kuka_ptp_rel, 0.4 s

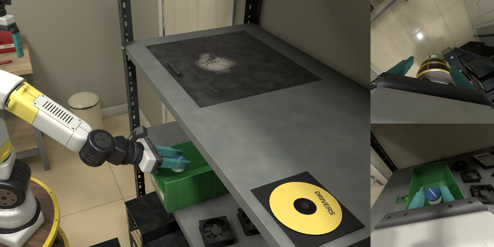R joints 60 -10 -24 124 87 33 68, 265 -668 1209, 64 -62 -44, -70 -72 0, 43. L joints -14 7 -3 73 -9 101 9, 495 154 1322, 0 0 -100, 0 -100 0, 110. Camera -511 -981 1904, 77 30 -56, 36 -93 0

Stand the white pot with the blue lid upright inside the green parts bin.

R: PTP_REL {A1 -2.49, A2 10.22, A3 1.30, A4 -6.00, A5 10.98, A6 -1.06, A7 -6.76}
R: GRIP(34.7)
